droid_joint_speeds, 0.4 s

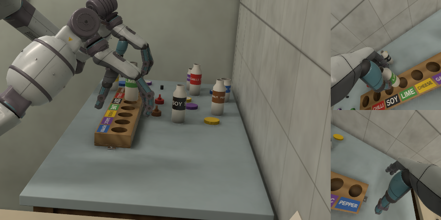R joints 59 24 -28 122 20 -106 37, 683 -119 145, 0 0 -100, 100 0 0, 119, tips 21 -14 152, 34 130 154, 9 130 155. L joints 56 42 -25 133 30 -107 51, 618 221 166, 0 0 -100, -99 -16 -1, 39, tips 22 -28 153, 34 -88 155, 9 -88 154. Torso joints 454. Base. Camera 1040 -1432 554, -17 94 -29, 98 20 7

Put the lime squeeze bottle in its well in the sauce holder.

[-0.01, 0.00, 0.00, 0.00, 0.00, 0.01, 0.00, 0.00, 0.000, 0.000, 0.000, 0.000, 0.000, 0.000, 0.000, 0.000, 0.000, -0.01, -0.04, -0.11, 0.00, -0.04, 0.07, 0.00, 0.79, 0.000, 0.000, 0.000, 0.000, 0.000, 0.000, 0.000, 0.000, 0.000, 0.003, 0.000, 0.000, 0.000]
